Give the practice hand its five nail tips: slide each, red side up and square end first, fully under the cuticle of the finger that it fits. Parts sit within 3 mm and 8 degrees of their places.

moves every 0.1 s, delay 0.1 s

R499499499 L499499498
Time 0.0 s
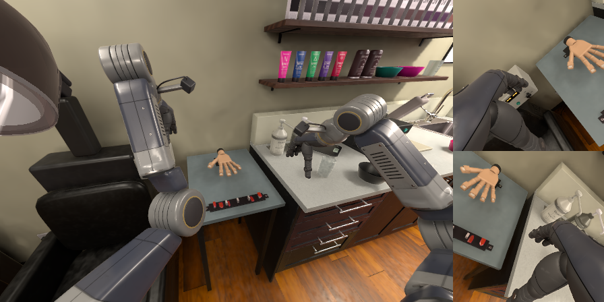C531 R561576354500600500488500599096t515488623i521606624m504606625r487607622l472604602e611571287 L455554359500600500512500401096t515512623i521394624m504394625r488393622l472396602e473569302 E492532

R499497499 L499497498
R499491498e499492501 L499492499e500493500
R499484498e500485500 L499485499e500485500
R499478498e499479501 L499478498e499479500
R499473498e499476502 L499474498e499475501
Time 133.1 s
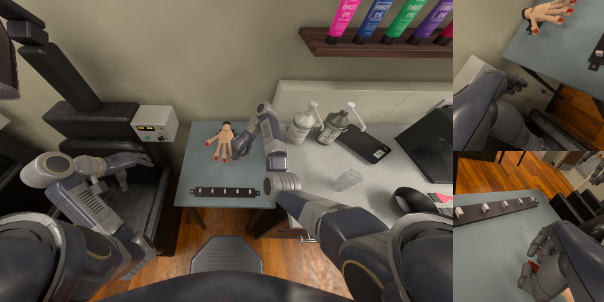C554 R517649348499600491414494450004t518533606i518561608m506543573r490541563l478540557e542610296 L417626315500600500447500415096t515512623i521394624m504394625r488393622l472396602e433630254 E500554

Rm500500501r500500502
R500499499502499500500r500500502
R499499499504498499500l500499501
R499499498506497499500r500499501
R499499498506497499500
R499500498504498500500r500499501
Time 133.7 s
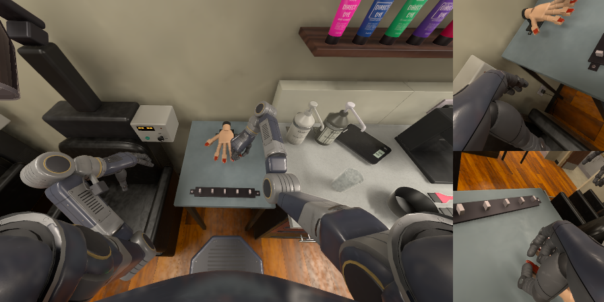C554 R516649348500600496415498447004t518533606i518561608m506543574r490541565l478539559e541612294 L417626315500600500447500415096t515512623i521394624m504394625r488393622l472396602e433630254 E500554

R500500498502499500500
hold
hold
Ri500499499
Rt500505500i500494500
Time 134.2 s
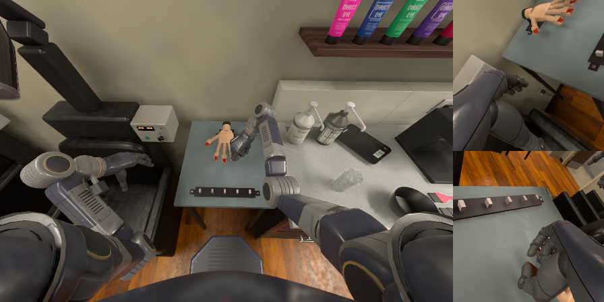C554 R516649348500600500416500445004t518533606i518561608m506543574r490540566l478539559e541613293 L417626315500600500447500415096t515512623i521394624m504394625r488393622l472396602e433630254 E500554

Ri500495500
Ri501495500
Rt500497500i501495499
Rt500498499i500498499l501500500
Rt500501498i500497498m500500498r500500498l501500499
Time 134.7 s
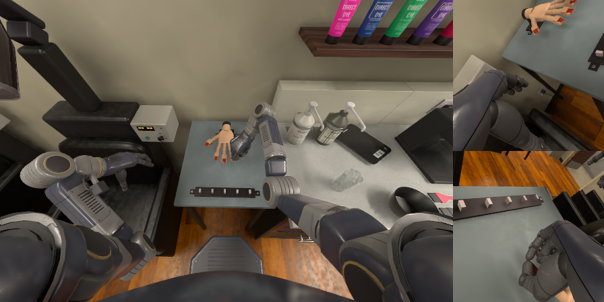C554 R516649348500600500416500445000t518535606i519553608m506543574r490540566l478539559e541613293 L417626315500600500447500415096t515512623i521394624m504394625r488393622l472396602e433630254 E500554

Rt500504498i500497498m500500497r500500497l501500498
Rm500500497l500500497
Rm500500497r500500497
Rr500501498l500501498
hold
R500499500
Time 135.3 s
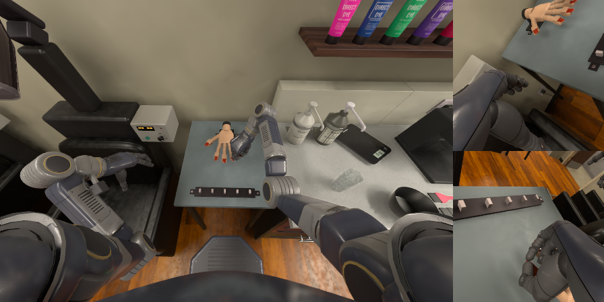C554 R516649348500600500416500445000t518536606i519553607m507543569r490541562l478540555e541613293 L417626315500600500447500415096t515512623i521394624m504394625r488393622l472396602e433630254 E500554

R500500502
R499500504i501496499
R498500507
R496500509
R496499510i500497498l500500501
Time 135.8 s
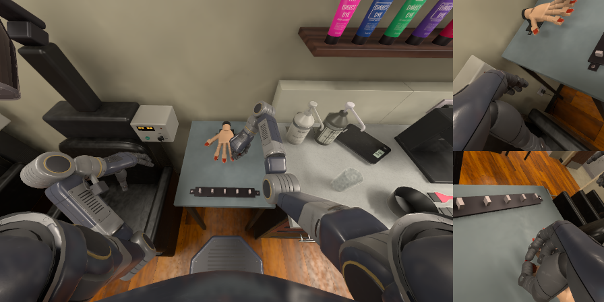C554 R515649351500600499416500445000t520536606i520553608m507543569r490541562l478540555e541611296 L417626315500600500447500415096t515512623i521394624m504394625r488393622l472396602e432630255 E500554

R495499511
R496500510m500500501
R497500507502501501500t497504498
R499500503
R500500499
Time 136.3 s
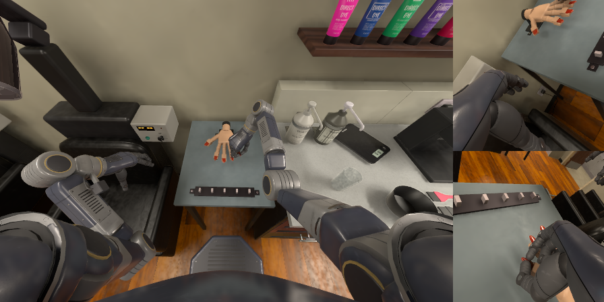C553 R515649353500600500416500445000t521536606i519554608m507543570r490541562l478540556e540609298 L417626316500600500447500415096t515512623i521394624m504394625r488393622l472396602e432630256 E500554

R501500496
R501500495
R501500495
hold
hold
